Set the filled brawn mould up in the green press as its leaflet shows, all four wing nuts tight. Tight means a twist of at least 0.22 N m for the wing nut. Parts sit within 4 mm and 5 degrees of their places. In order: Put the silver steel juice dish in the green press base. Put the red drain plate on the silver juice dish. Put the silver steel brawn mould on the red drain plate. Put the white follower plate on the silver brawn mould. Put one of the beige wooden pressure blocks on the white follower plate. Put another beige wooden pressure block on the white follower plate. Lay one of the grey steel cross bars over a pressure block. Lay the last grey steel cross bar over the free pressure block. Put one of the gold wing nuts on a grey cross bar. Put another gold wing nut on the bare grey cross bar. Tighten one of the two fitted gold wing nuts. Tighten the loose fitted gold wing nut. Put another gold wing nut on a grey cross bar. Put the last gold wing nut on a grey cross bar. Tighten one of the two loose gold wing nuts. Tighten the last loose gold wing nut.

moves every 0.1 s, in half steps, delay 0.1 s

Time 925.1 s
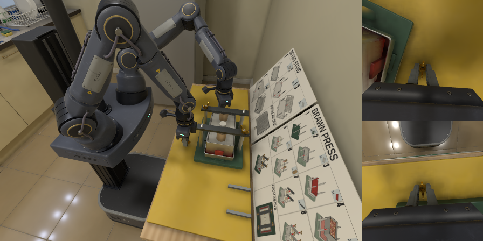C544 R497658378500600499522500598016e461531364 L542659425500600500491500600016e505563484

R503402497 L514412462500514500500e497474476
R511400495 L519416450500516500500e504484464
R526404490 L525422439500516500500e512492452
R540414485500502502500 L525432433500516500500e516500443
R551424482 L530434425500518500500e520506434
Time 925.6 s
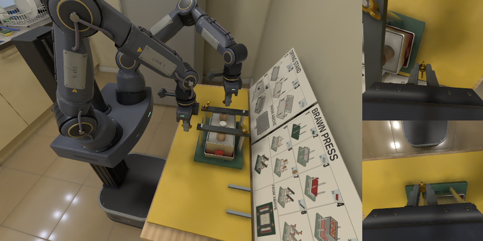C544 R500633376500600499522500598016e445522357 L546636414500600500504500600016e504557477

R551444480 L530442427502516500500e518510428
R542466484 L529446430500514498500e516510427
R528488489 L525454433500514498500e512514427
R513506495 L519472450500512498500
R503514497 L512488464500508498500
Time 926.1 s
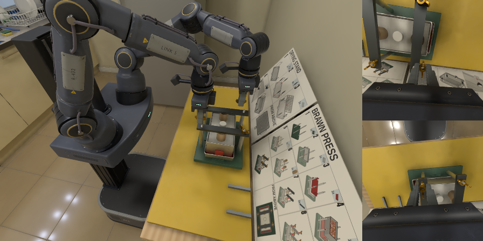C544 R512620372499600500523500597016e446522355 L554621395499600500519500598016e508559458

R498510500 L506504482500504500500
L501514496
L498510500
L496502501500500498500
R498498500
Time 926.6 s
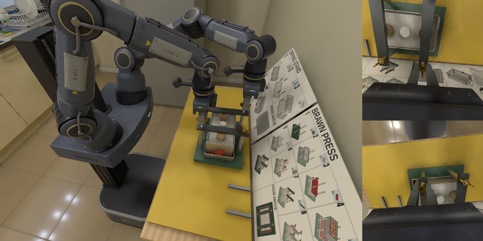C544 R513622372500600500523500597016e448523355 L557622390499600500523500597016e509562453

hold
R498500500 L498500500
R500504500502500500500 L500506502
R502510501501502498500 L500514502500502500500
R500512502500514498500 L500514500500514500500
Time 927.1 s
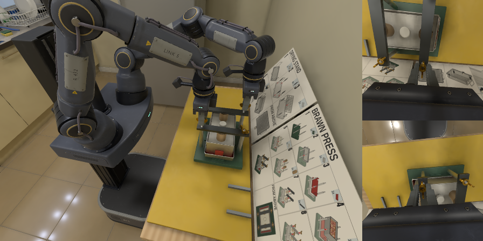C544 R513622372500600500523500597016e448523355 L557622390500600500523500597016e509562453

R498510500500526500500 L498510500502528500500
R498508500500534500500 L496508501502534500500
R498508500500538500500 L498508500500536500500
R498506500500538500500 L499508502500538500500
R498506500500536500500 L498506500500536500500
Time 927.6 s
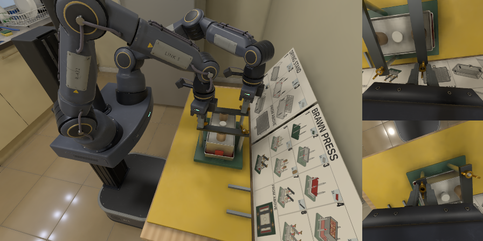C544 R514626372500600500546500589016e449524358 L557626390500600500546500589016e510564453

R498502500500522498500 L498502500500522500500
L498502500500508500500
hold
hold
R498502500500500500526 L498502500500500500526
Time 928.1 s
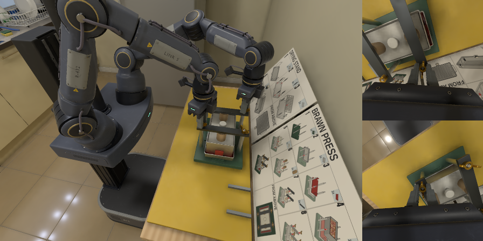C544 R513626372501600500560500580016e449524359 L557626390500600500561500579016e511564453

hold
hold
hold
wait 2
R498498500
hold
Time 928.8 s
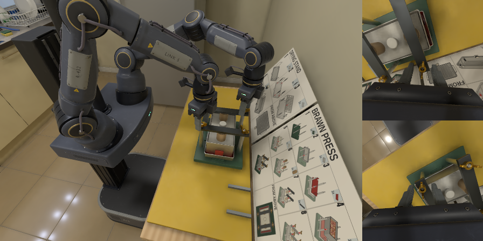C544 R514627372501600500560500580042e449524359 L557627390500600500561500579042e511564453

R495498497 L501498504e505510503
R490498490 L507498513
R494498483500500502500 L503500520
R507500478 L488498521
R513500476500500500500 L483498524
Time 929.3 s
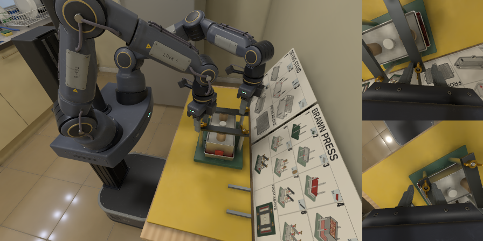C544 R513626369500600500560500580042e449523358 L557627393500600500561500580042e511565455

R508498473 L488498527
R497498470 L499498529
R488500474 L508498527
R477500481 L519498520
R468498493 L528498508
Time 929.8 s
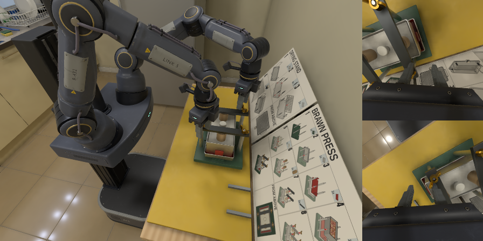C544 R514626363500600500560500580042e449524355 L556627399500600500561500579043e510563462

R464498504 L532500495
R463500517 L531500483
R469500524 L525498476
R476498530 L518498471
R489498531 L507498470
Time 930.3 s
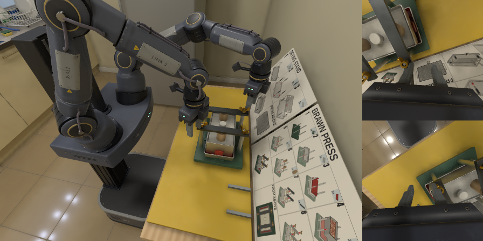C544 R505627366500600500560500580042e444521354 L565627397499600500561500579042e512567455

R499498531 L495500470
R509500529 L486498475
R519500522 L477498479
R527498510 L469500491e499496515
R532498495 L463500507e497492533
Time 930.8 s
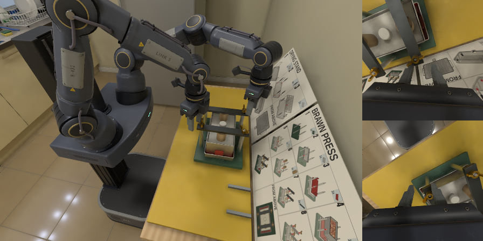C544 R508627372500600500560500580041e445522358 L563627390500600501561500579041e512567449

R531498485 L465498518
R527498475 L469498524
R518498471 L478498528
R507500470 L489498531
R497500470 L499498531
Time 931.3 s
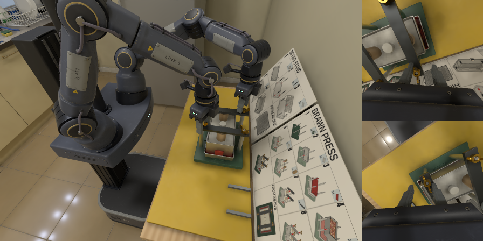C544 R515627367500600500560500580042e450524357 L556627396500600500561500579042e510564459

R487500472 L509498529
R479498478 L520498522
R467498491 L528500508
R463500507 L531500493
R463500517 L531498483
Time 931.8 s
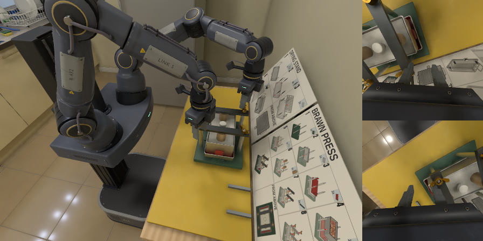C544 R510627362500600500560500580042e447523354 L561627400499600500561500579042e510564461

R469500524 L525498476
R476498530 L518498471
R489498531 L507498470
R499498533 L497500470
R509498529 L486500475
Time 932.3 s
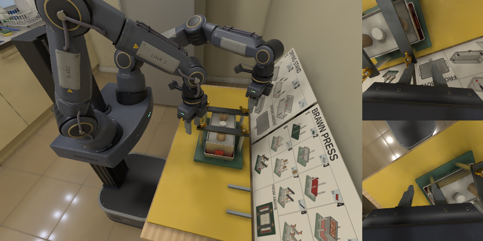C544 R505627369500600500560500580041e443521355 L566627393499600501561500580041e512568451

R518498523 L477498481
R527500510 L467498491e500496516
R534500494 L463498507
R533498482 L465498516
R527498475 L469498524
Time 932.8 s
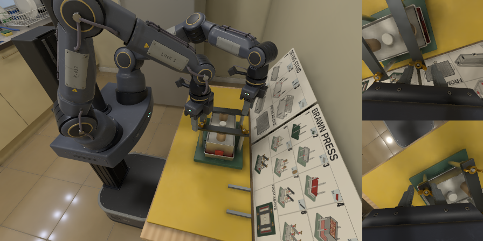C544 R511627371500600500560500580042e448523358 L559627391500600500561500580042e511566453

R516498472 L478498528
R507500468 L487500532
R497500470 L499500531
R487500472 L509498529
R477498479 L520498522
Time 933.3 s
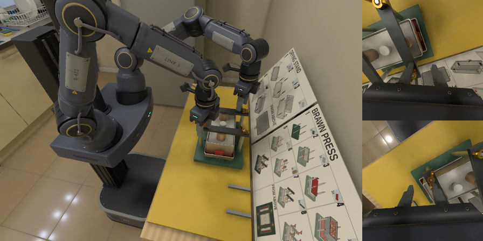C544 R514627364500600501560499580043e450524355 L556627398500600500561500579043e510563461

R467498491 L529498510
R464498506 L532498495
R463498517 L533498482
R469500524 L525498476
R476500530 L518498471
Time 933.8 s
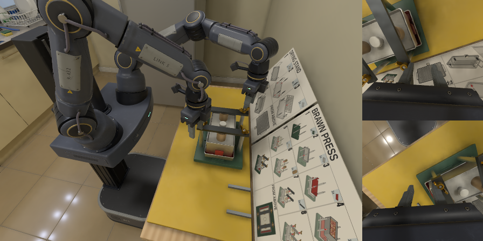C544 R507627364500600500560500580042e445522354 L564627398499600500561500579042e511566457

R489498531 L507500470
R497498533 L497500470
R509498529 L486498475
R519498522 L477498481
R527500510 L469498491e498498517
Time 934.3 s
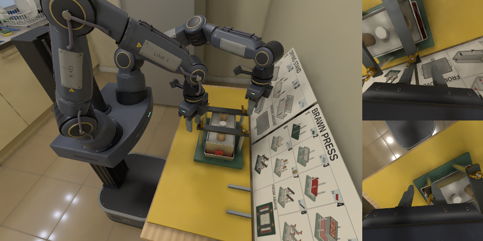C544 R506627371500600500560500580041e444521357 L564627391500600501561500579041e512568449

R534500494 L462500505
R531498483 L463500517
R527498475 L469498524
R518498471 L478498530
R509500469 L489498531
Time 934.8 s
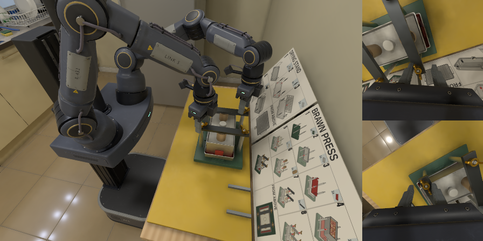C544 R514627368500600500560500580042e450524357 L556627394500600500561500580042e511565457

R497498470 L501498531
R487498472 L508498527
R477500481 L520498522
R468500493 L529498510
R462500505 L532500495
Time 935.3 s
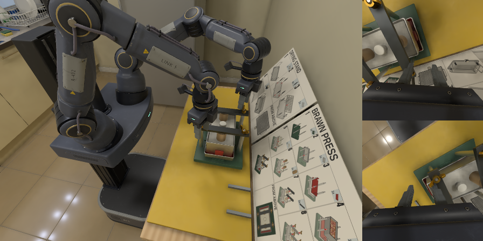C544 R512627362500600500560500580042e448523354 L559627401500600500561500580042e510563462

R463500517 L531500483
R469498526 L525498476
R476498530 L518498471
R489498531 L507498470
R499498533 L497500470
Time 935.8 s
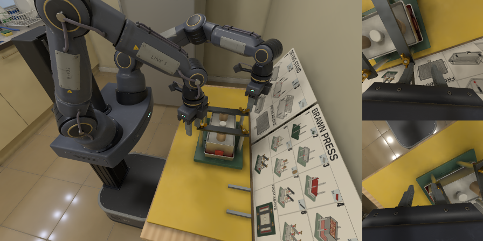C544 R505627367500600500560500580042e443521354 L566627395499600500561500580042e512568453

R508500527 L488498474
R519500522 L477498479
R527498508 L467500491e500496516
R531498493 L463500509
R529498491 L467498510
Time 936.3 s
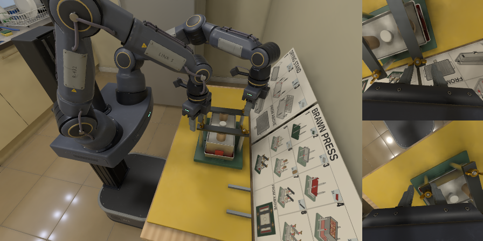C544 R509627372500600500560500580041e447522358 L561628391500600500561500579042e512567451

R523498503 L475498498
R511498510 L484498491
R501500506 L492498494
hold
hold
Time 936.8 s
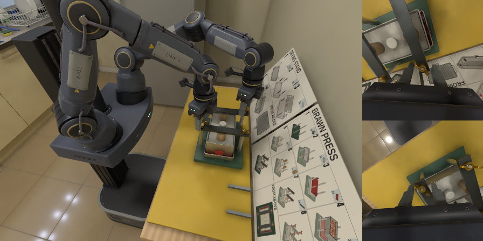C544 R514627372500600500560500580042e450524359 L557627390500600500561500580042e511565454

R498498500500500500460 L498498500500500500460
R498498500500500500460 L496498501500500500460
R498498500500500500460 L496500501500500500460
L498500500500500500465
R498498500500500500464
hold
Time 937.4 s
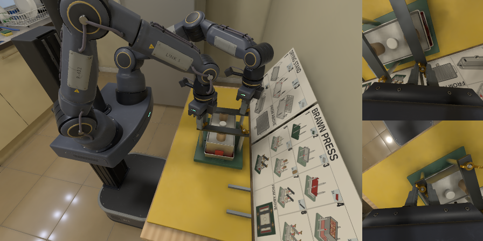C544 R513627372499600500560500580016e450524359 L557628390500600500561500580016e511565454

hold
hold
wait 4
R500498502500532498500 L500498500500534498500
R500498502500566498500 L500498500498568500500
R500498502500576498500e497500533 L500498500498578500500
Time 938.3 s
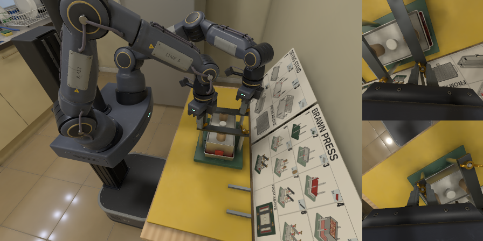C544 R513627372499600500567500574015e450524359 L557628390500600500568500573015e511566454

R500498502500572498500 L500498500500576498500
R500498502500570498500 L500498500500572498500e505514503
R500498502500564498500 L500498500500566498500
R500498502500556498500 L500498500500556500500
R500498502500544498500 L498498500500546500500
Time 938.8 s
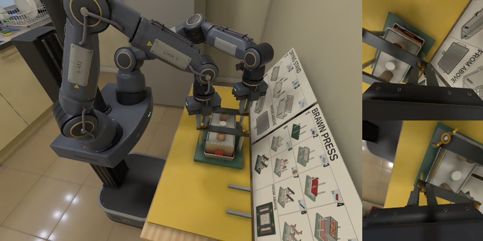C544 R513627372500600500598500519015e449524367 L557628390500600500599500515015e512568454

R500498502502528500500 L498498500500530498500
hold
hold
R500498502500504500520 L498498500498504500520
hold
